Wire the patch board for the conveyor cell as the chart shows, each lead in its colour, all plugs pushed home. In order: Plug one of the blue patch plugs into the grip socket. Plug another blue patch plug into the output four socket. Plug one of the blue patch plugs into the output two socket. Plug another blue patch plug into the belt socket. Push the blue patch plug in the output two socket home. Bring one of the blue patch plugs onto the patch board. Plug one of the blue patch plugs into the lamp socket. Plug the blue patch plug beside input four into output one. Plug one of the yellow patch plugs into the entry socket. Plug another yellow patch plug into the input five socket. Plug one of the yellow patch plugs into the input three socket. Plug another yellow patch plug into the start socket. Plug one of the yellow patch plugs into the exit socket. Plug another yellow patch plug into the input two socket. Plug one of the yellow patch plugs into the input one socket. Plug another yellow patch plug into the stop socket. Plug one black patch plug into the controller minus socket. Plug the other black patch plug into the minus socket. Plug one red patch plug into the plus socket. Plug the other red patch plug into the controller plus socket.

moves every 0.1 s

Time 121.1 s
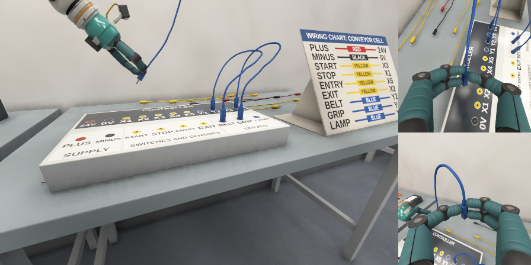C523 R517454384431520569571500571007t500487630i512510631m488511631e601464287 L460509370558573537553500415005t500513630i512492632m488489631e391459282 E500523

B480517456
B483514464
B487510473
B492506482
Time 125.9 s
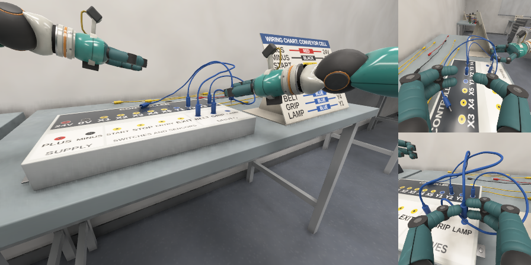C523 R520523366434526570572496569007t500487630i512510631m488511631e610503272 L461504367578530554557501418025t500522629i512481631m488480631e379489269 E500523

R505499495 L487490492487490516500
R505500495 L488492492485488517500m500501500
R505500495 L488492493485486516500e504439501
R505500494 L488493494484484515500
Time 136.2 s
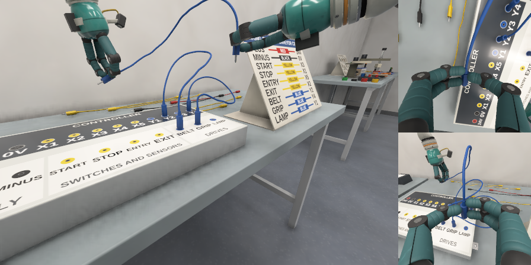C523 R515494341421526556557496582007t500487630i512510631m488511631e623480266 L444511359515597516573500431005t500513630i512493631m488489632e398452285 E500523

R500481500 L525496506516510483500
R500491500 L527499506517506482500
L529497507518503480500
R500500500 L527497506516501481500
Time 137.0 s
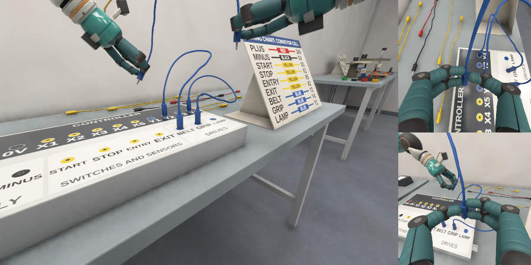C523 R515490341421526556557496582007t500487630i512510631m488511631e623476266 L462509363551573545566500425005t500513631i512493631m488489632e385460278 E500523

L500501500
hold
hold
L500501500
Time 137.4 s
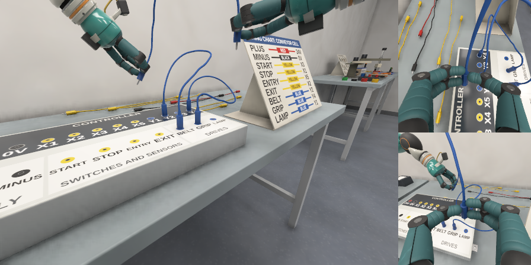C523 R515490341421526556557496582007t500487630i512510631m488511631e623476266 L462509363551573545566500425005t500513631i512493631m488489632e385460278 E500523

L500501501
hold
hold
hold
R501513500 L493502497502496498500
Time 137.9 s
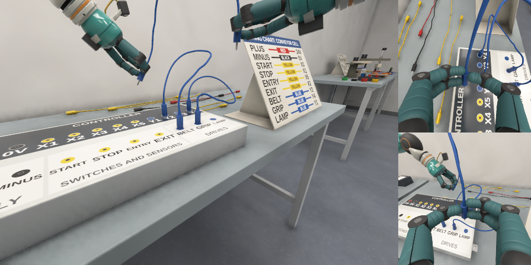C523 R515490341421526556557496582007t500487630i512510631m488511631e623476266 L462509364551573545566500425005t500513631i512493631m488489632e386461278 E500523

R502527500 L486503494504491496500
R503537499 L480504491505489495500e481495480
R503542499 L477503490506488494500e480494477
R503544499 L476505489507489493500e479499475
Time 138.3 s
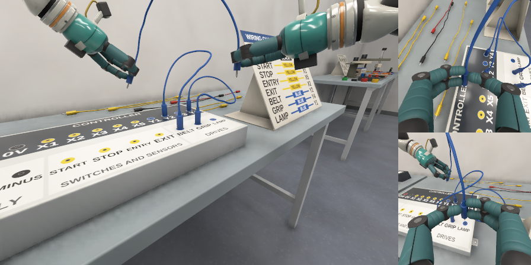C523 R516505341421526556557496582007t500487630i512510631m488511631e623485265 L453511361548566559578500437005t500513631i512493631m488489632e378459270 E500523

R503542499500501500500 L477506488508490493500e480505475
R501536500 L482506488509492492500e482508476
R499529502 L489505488510495492500e484515478
R496523503 L502507488509500493500
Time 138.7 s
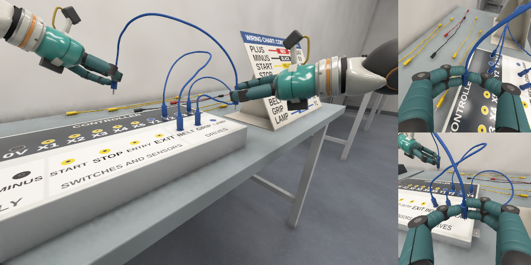C523 R517522341422526557558496582007t500487630i512510631m488511631e621496262 L445514355547551572584499446005t500513631i512493631m488489632e370464259 E500523

R493517505 L515507488509505493500
R489510508 L523505490510508492500
R486504510 L525506491509510492500
R485501511 L524507493507511493500
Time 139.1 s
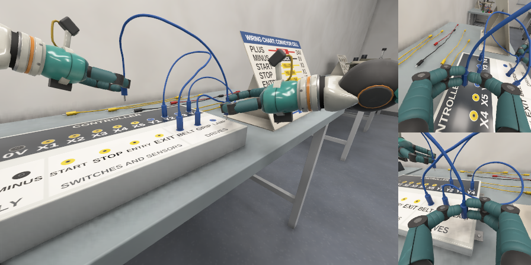C523 R512527344422526556558496582007t500487630i512510631m488511631e616501266 L455516351560535572578497437005t500513631i512493631m488489632e368477257 E500523

R486499511 L523508496506511494500
R488498509 L520510499505509495500
R491496507 L517510501504507497500
R493495504 L512511503502504498500
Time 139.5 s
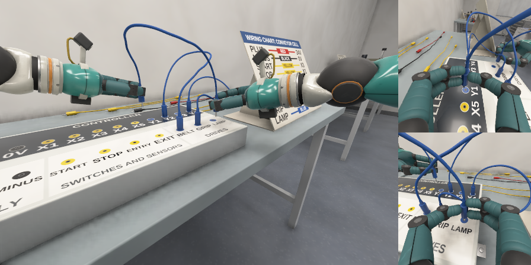C523 R507526348422526556558496582007t500487630i512510631m488511631e611503270 L464520350572526565568497426005t500513631i512493631m488489632e371487259 E500523

R496496503 L509510504
L505507503
hold
R500499500
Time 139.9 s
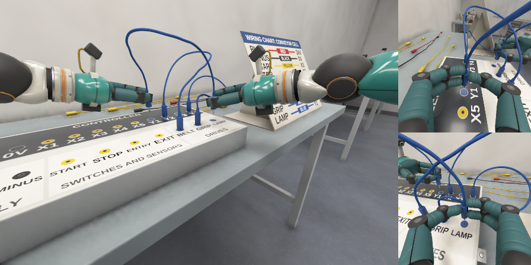C523 R506525348422526557558496582007t500487630i512510631m488511631e610503271 L467523351573525564567497426005t500513631i512493631m488489632e373490261 E500523

hold
hold
hold
L500499500
hold
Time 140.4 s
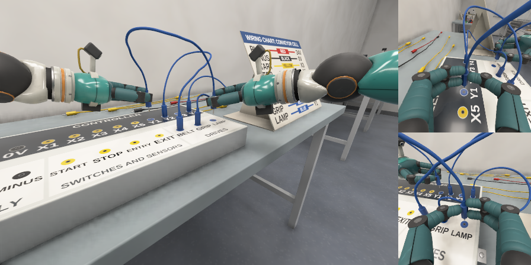C523 R506525349422526557558496582007t500487630i512510631m488511631e610503271 L467523351573525564567497426005t500513631i512493631m488489632e373490261 E500523

L500499500
hold
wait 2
R501505499 L499506498501500500500
R502510498 L498511497502500501500
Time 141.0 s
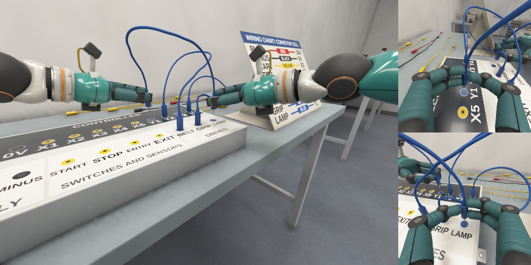C523 R506526348422526557558496582007t500487630i512510631m488511631e611503271 L467524351573524564567497426005t500513631i512493631m488489632e373491260 E500523

R500511499500500499500 L500512499
R497509501 L503509502
R497507502 L503507502
R499504501 L501504501
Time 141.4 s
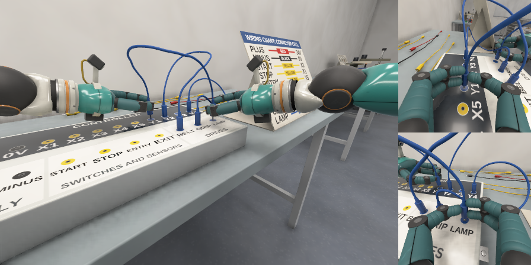C523 R505530348422526557558496582007t500487630i512510631m488511631e609505270 L467528351572524565567499426005t500513631i512493631m488489632e374495260 E500523

R500503500t500515490i500487492m500486492 L500502500
R501503500t500517489i500486491m500484491 L500503500
Rt500518487i500485490m500483490
R500503500t500519486i500484489m500482489
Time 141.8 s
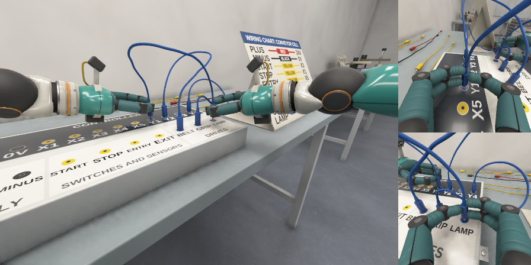C523 R505530348422526557558496582006t500487630i512510631m488511631e609505270 L467529351572524565567499426005t500513631i512493631m488489632e374495260 E500523

hold
hold
hold
R501504501 L500503501
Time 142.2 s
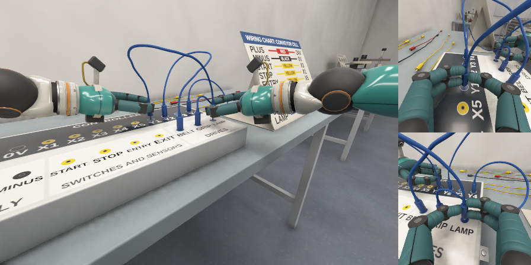C523 R505530348422526557558496582006t500487630i512510631m488511631e609506270 L467529351572524565567499426005t500513631i512493631m488489632e374495260 E500523

R501506501 L500505501
R501508500 L499507500
R501510500 L499509500
R500509501 L500509501
